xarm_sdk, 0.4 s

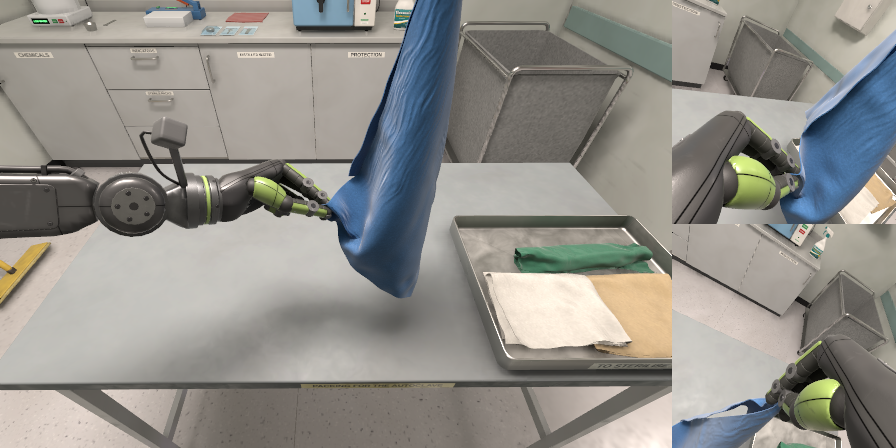R 476 -103 1348, 2 9 -100, 99 -13 1, 0, tips 15 56 119, 24 47 125, 5 38 120, -10 43 56, -22 42 51. L 437 19 1049, -19 -89 -40, -98 22 -2, 0, tips 16 -43 124, 22 -50 126, 6 -45 124, -10 -43 56, -22 -42 51. Base. Head 0 44. Camera 104 1 1343, 72 0 -70, 0 -100 0
right.set_servo_cartesian([475.8, -102.8, 1347.6, 179.7, -5.1, 82.3])
right.set_gripper_position(0)
right.move_thumb(15.2, 55.5, 119.3)
right.move_index(23.9, 47.4, 124.6)
right.move_middle(5.0, 38.0, 119.9)
right.move_ring(-10.1, 43.5, 55.6)
right.move_little(-22.0, 42.0, 50.6)
left.set_servo_cartesian([437.0, 18.6, 1049.3, -177.6, -66.1, -104.9])
left.set_gripper_position(0)
left.move_thumb(15.9, -43.0, 124.3)
left.move_index(22.3, -50.2, 125.6)
left.move_middle(5.9, -44.7, 124.4)
left.move_ring(-10.3, -43.3, 55.9)
left.move_little(-22.1, -41.8, 50.9)
base.move(0.0, 0.0, 0.0)
head.move(0.0, 44.1)

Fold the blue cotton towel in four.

right.set_servo_cartesian([482.8, -109.5, 1335.8, 179.6, -4.3, 84.0])
right.move_thumb(18.0, 68.7, 111.6)
right.move_index(19.9, 36.7, 119.3)
right.move_middle(4.3, 34.0, 117.5)
right.move_ring(-10.2, 43.7, 55.5)
right.move_little(-21.6, 42.0, 50.6)
left.set_servo_cartesian([445.6, 60.0, 1082.8, -178.7, -51.0, -106.8])
left.move_thumb(18.4, -71.6, 109.9)
left.move_index(19.4, -35.1, 118.7)
left.move_middle(3.8, -32.8, 116.4)
left.move_ring(-10.8, -43.7, 55.3)
left.move_little(-21.4, -41.0, 51.2)
